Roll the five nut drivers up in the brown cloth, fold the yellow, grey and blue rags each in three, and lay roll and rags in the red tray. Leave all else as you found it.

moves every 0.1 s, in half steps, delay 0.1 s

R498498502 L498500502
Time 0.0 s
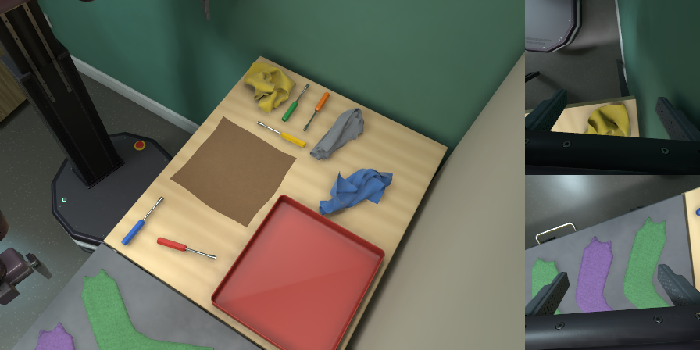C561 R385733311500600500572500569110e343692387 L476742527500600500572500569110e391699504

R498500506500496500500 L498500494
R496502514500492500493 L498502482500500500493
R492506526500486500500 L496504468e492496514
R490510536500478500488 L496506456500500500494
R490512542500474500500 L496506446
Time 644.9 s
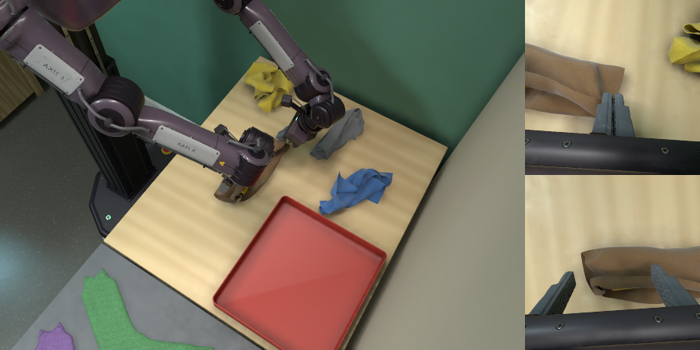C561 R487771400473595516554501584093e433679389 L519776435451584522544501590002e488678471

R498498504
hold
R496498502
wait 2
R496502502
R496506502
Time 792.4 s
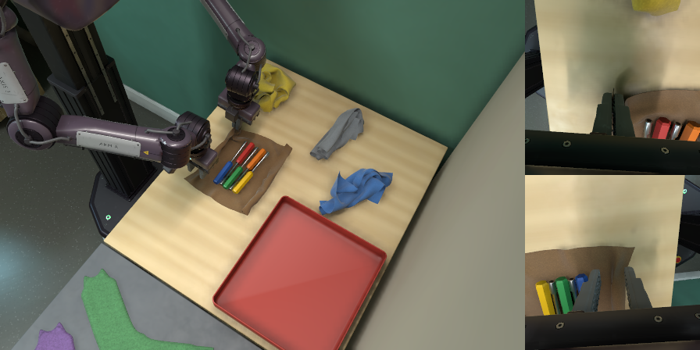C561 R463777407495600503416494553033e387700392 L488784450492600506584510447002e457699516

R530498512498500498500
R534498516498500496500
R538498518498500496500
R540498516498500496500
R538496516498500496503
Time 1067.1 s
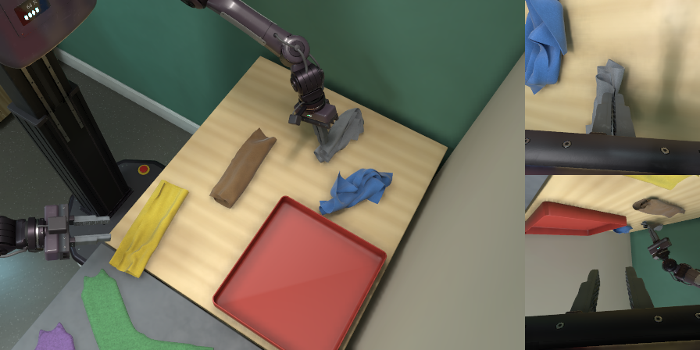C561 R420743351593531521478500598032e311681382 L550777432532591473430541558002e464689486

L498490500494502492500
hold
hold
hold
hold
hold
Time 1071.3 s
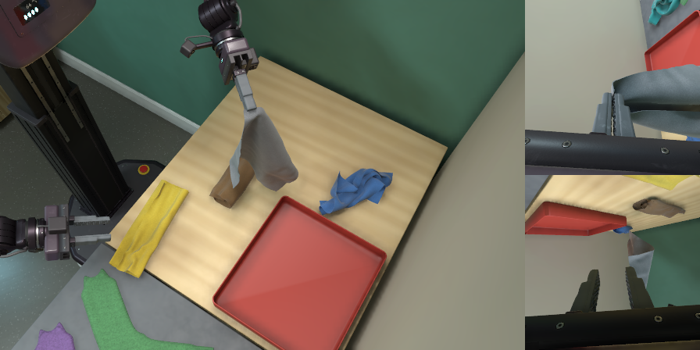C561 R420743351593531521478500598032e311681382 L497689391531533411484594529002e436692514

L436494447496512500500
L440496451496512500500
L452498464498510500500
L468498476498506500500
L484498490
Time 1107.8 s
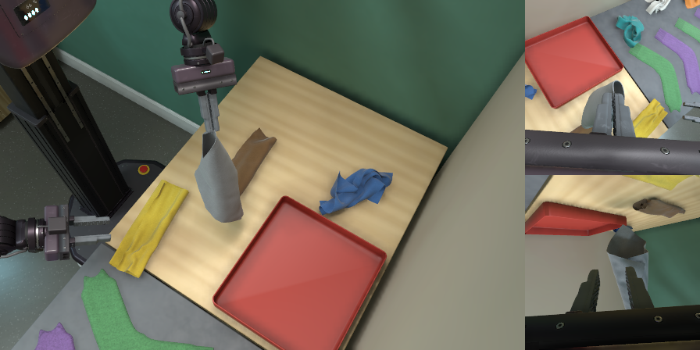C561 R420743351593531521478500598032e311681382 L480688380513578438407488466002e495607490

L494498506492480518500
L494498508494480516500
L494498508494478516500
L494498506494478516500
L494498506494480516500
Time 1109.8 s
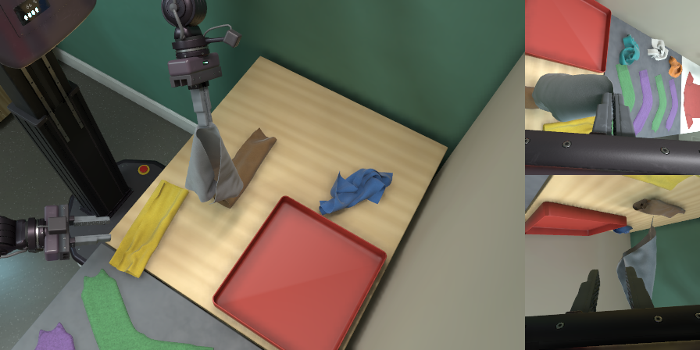C561 R420743351593531521478500598032e311681382 L477688383515572432457443430002e495615497

hold
hold
hold
hold
hold
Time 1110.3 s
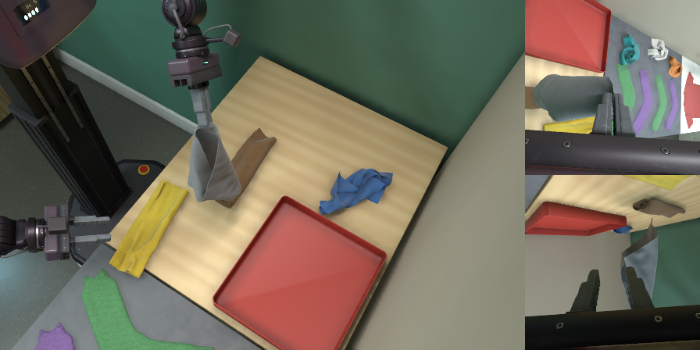C561 R420743351593531521478500598032e311681382 L477688383515572432456443430002e495615497

hold
hold
hold
hold
hold
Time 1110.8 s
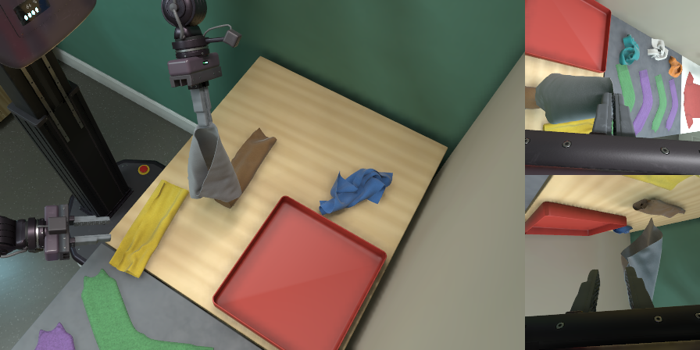C561 R420743351593531521478500598032e311681382 L477688383515572432456443430002e495615497

hold
hold
hold
hold
hold
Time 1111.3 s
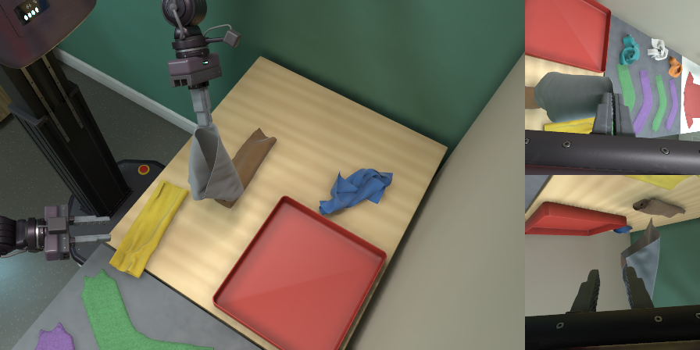C561 R420743351593531521478500598032e311681382 L477688383515572432456443430002e495615497

hold
hold
hold
hold
hold
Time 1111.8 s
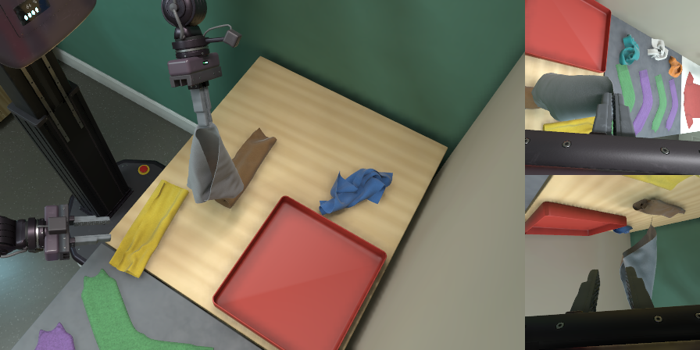C561 R420743351593531521478500598032e311681382 L477688383515572432456443430002e495615497

hold
hold
hold
hold
hold
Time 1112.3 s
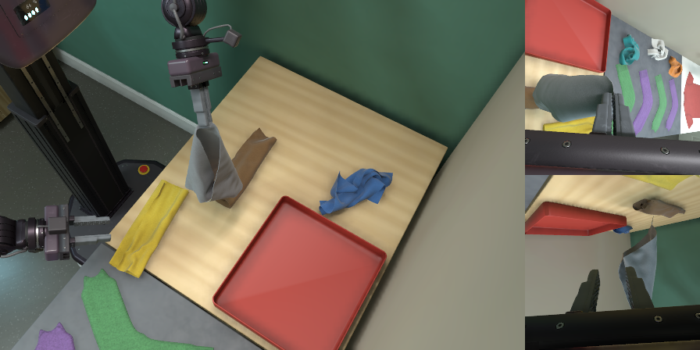C561 R420743351593531521478500598032e311681382 L477688383515572432456443430002e495615497

hold
hold
hold
hold
hold
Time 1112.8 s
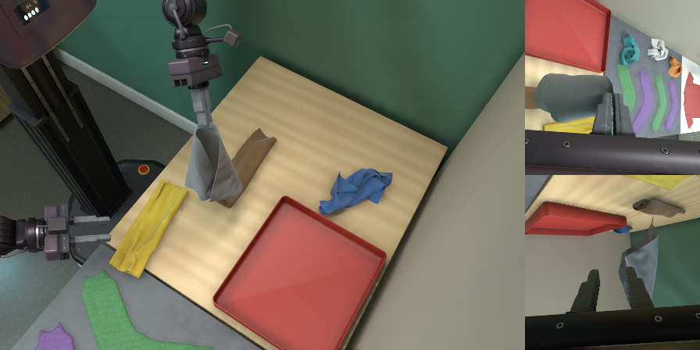C561 R420743351593531521478500598032e311681382 L477688383515572432456443430002e495615497

hold
hold
hold
hold
hold
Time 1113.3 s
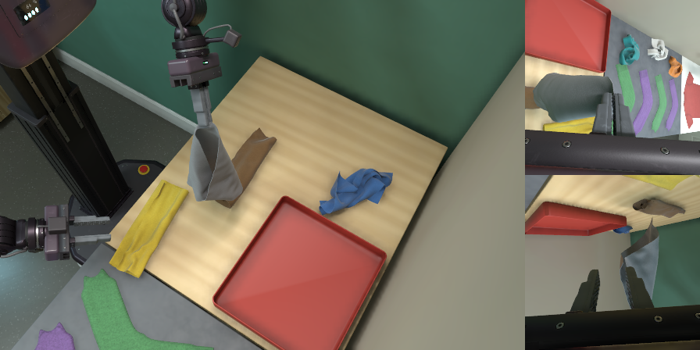C561 R420743351593531521478500598032e311681382 L477688383515572432456443430002e495615497

hold
hold
hold
hold
hold
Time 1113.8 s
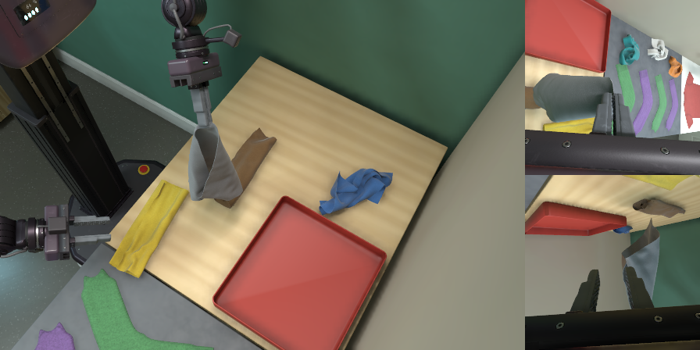C561 R420743351593531521478500598032e311681382 L477688383515572432456443430002e495615497

hold
hold
hold
hold
hold
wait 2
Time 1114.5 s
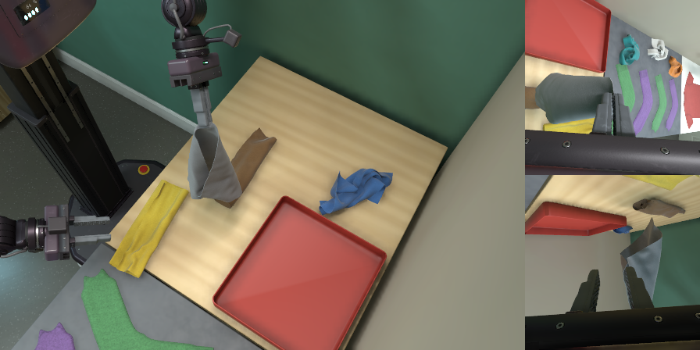C561 R420743351593531521478500598032e311681382 L477688383515572432456443430002e495615497

hold
hold
hold
hold
hold
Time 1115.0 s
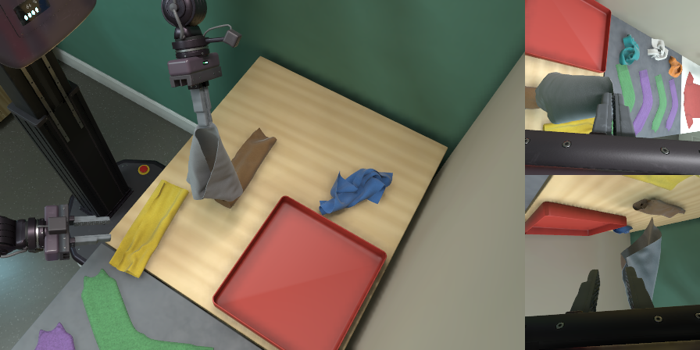C561 R420743351593531521478500598032e311681382 L477688383515572432456443430002e495615497

hold
hold
hold
hold
hold
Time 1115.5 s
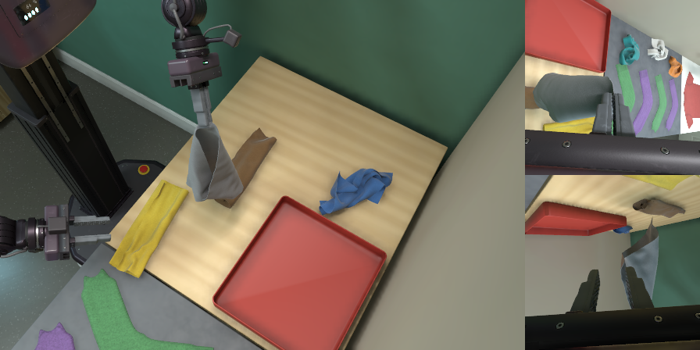C561 R420743351593531521478500598032e311681382 L477688383515572432456443430002e495615497

hold
hold
hold
hold
hold
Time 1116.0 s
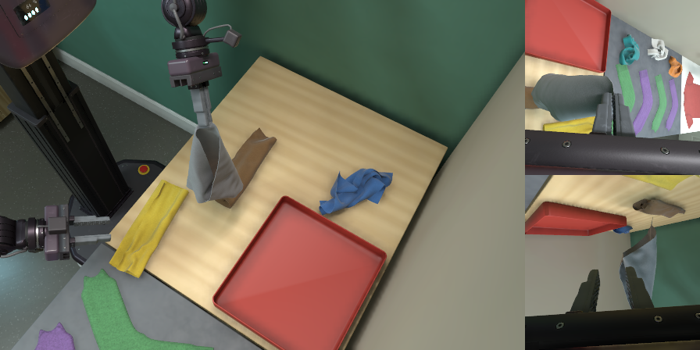C561 R420743351593531521478500598032e311681382 L477688383515572432456443430002e495615497

hold
hold
hold
hold
hold
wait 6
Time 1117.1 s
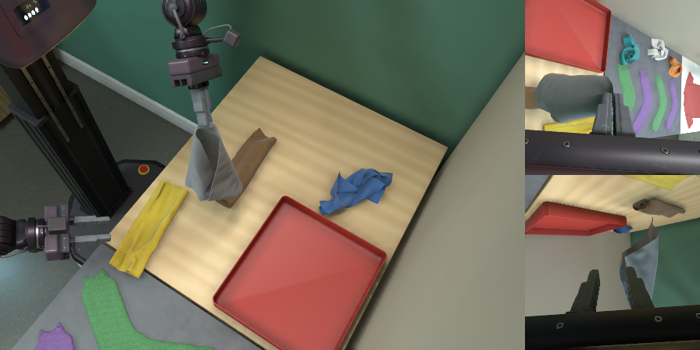C561 R420743351593531521478500598032e311681382 L477688383515572432456443430002e495615497

hold
hold
hold
hold
hold
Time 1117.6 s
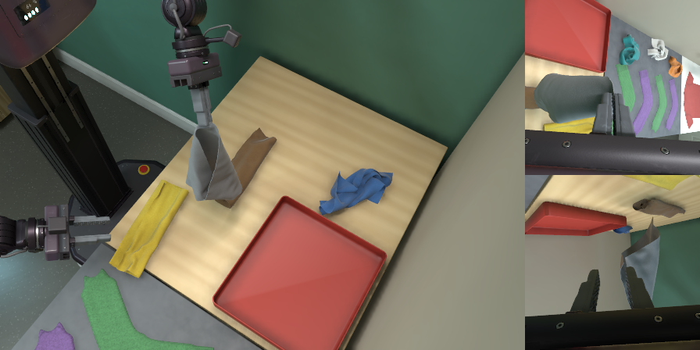C561 R420743351593531521478500598032e311681382 L477688383515572432456443430002e495615497

hold
hold
hold
hold
hold
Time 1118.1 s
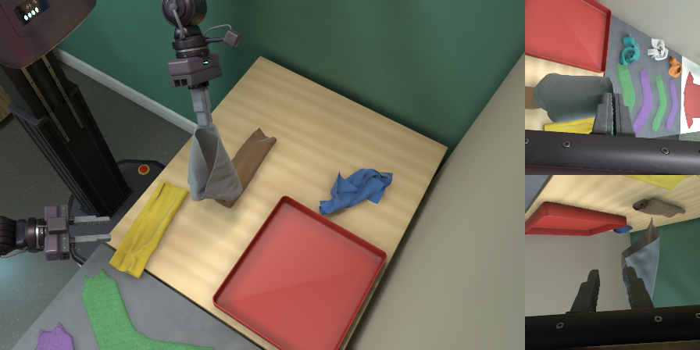C561 R420743351593531521478500598032e311681382 L477688383515572432456443430002e495615497

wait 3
R500498502 L498498502500502500500
R502498502500498500500 L500498500500506500500
R504500502 L502498498498510500500
R504500504500498498500 L502498496498514500500
R504500504500496498500 L502500496500516500500
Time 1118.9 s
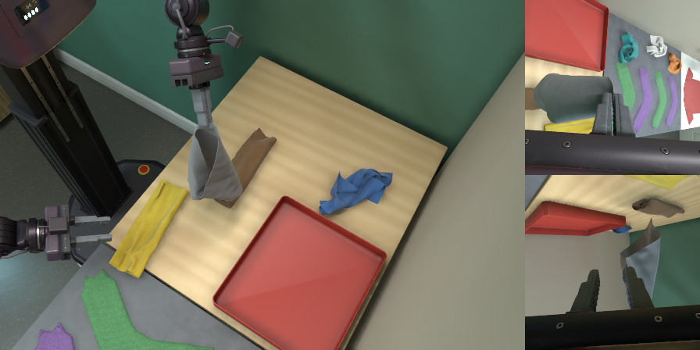C561 R421743351593531522477500597032e312681382 L477688383512572431453443432002e494615498

R504500504 L502500496500518500500
R504500504500496500500 L502498496500518500500
R506500504 L502498496500518500500
R506500504500496498500 L502498496500518500500
R506500506 L502498496500518502500
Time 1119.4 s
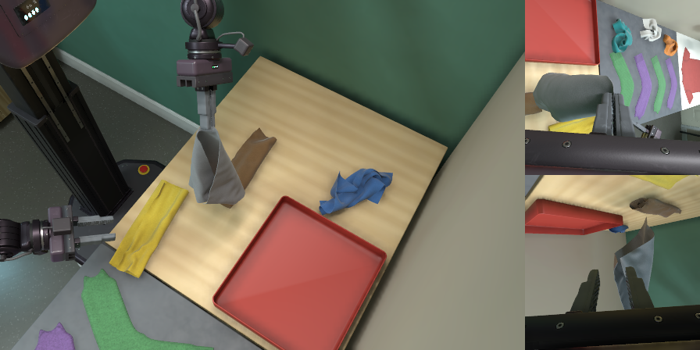C561 R423744352592530524474500597032e313682379 L478688381501572430443443441002e494616500

R506498504500498500500 L502498496498518500500
R508498504500496500500 L502498496498518500500
R508500506 L502498498500518500500
R506500506500498498500 L500498496500518500500e502490488
R506500504500496498500 L502498496500518500500
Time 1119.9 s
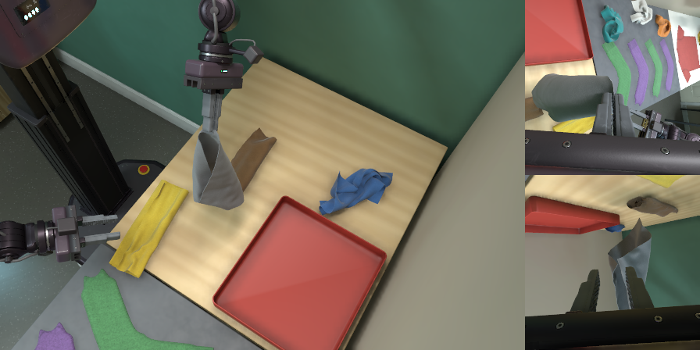C561 R425744353592530527471500596032e314683377 L479688380489572431434443452002e494616500

R506500504 L502498496500518500500
R506500504500498500500 L500500496500518500500
R508500506500496500500 L502500496500518500500
R508500506 L502498496500518500500
R508500506500496500500 L502498496500518500500
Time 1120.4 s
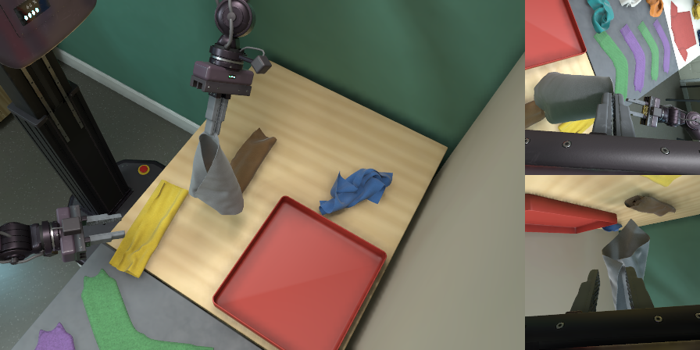C561 R427744354591529530469500595032e316684375 L480688378477572434426443464002e495615496

R508500504e512510498 L502498496500518500500
R508498504500498498500 L500498496500518500500
R508500506500498498500 L502498496500518500500
R510500506500496500500 L502498496500518500500
R510500506500496500500 L500500496500518500500
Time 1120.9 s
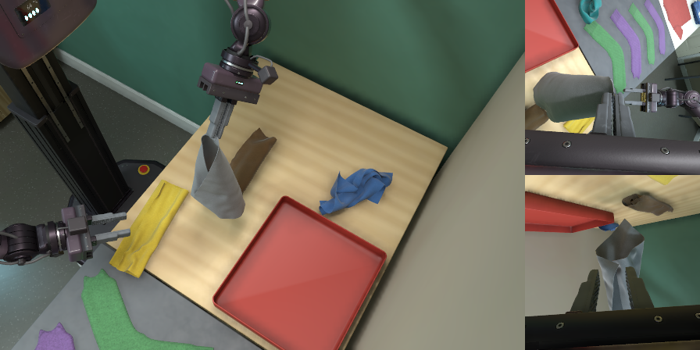C561 R430744355590528533466500594032e318686375 L481688376466572439421443477002e496614491

R508500506 L502500496500518500500
R508500508500496498500 L502500496500518500500
R510500508 L502498496500518498500
R510500506500498500500 L502498496500518498500
R508500508500496500500 L502498496500518500500
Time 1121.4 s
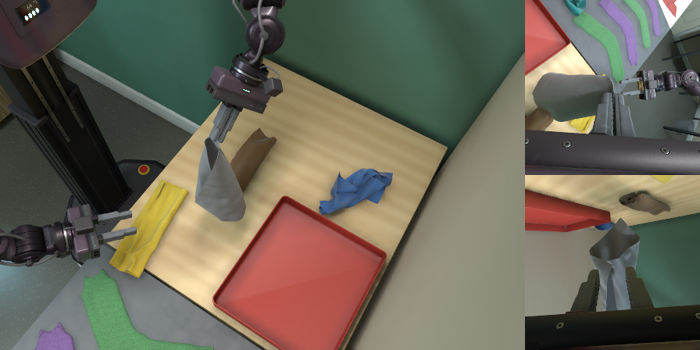C561 R433745356589527536463500593032e320688373 L482688375456572446418443490002e496613485

R508500506 L502498496498518500500
R510498506500498500500 L502498496498518500500
R510498508500496500500 L502498498500518500500
R510500508 L502498498500518500500
R510500506500496500500 L502498496500518500500
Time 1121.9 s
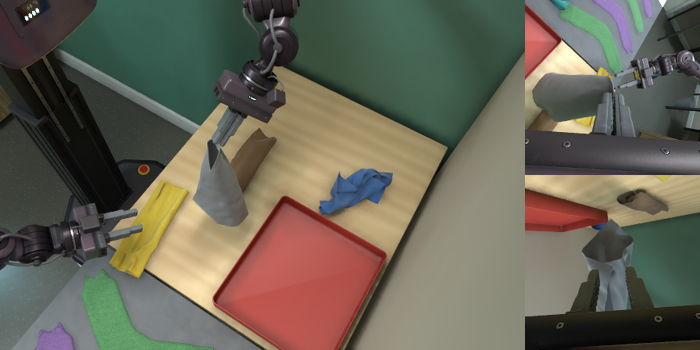C561 R436745357588527538460500592032e322689371 L483688373447572454418443505002e496611477

R510500508 L500500496500518500500
R510500508500498500500 L502500496500518500500
R510500508500496500500 L502498496500518500500
R510498508 L502498496500518500500
R510498508500498500500 L502498496500518500500
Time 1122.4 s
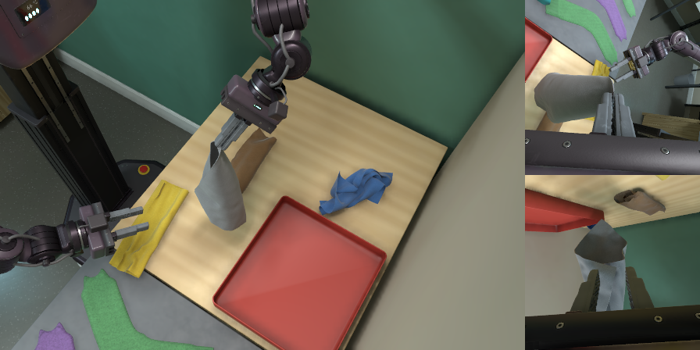C561 R439745359587527541457500590032e325690369 L484688371440572464420443519002e495609467

R510500508500496500500 L502500498500518500500
R510500508 L502498498500518498500
R510498508498498500500 L502498496500516498500
R508500508500498500500 L500498496500514500500
R508500506500498500500 L500498500498512500500
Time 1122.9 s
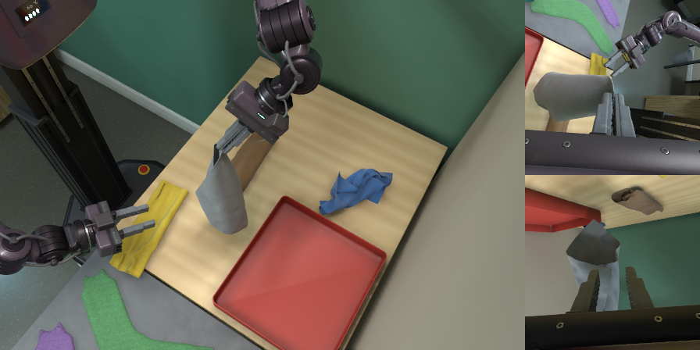C561 R442746361586527543455500589032e327691368 L485688370436572475424443532002e492607457

R506498506500498500500 L500498502498508500500
L500498502
L500498502500502500500
L498498504
hold
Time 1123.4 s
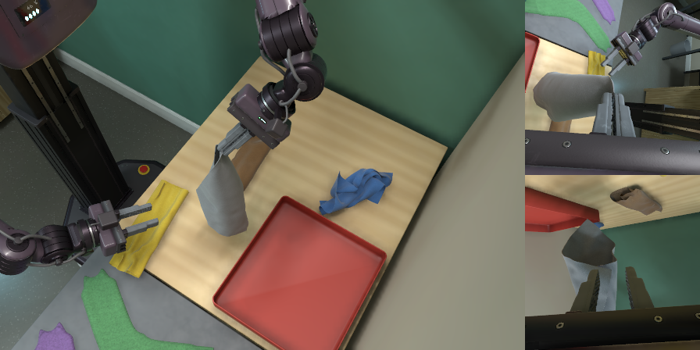C561 R443746361585527545454500589032e329691368 L485688369434572479426443537002e491607453

hold
hold
hold
hold
hold
